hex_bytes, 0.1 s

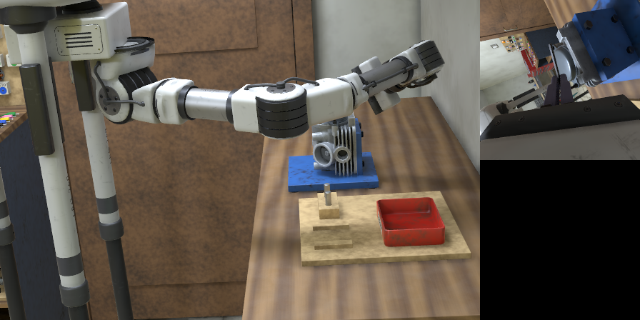R 191 477 1722, -71 50 51, 41 87 -28, 4. Base. Camera 657, -3 32 95, 100 8 0

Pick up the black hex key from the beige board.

800800800800800800D57800800800
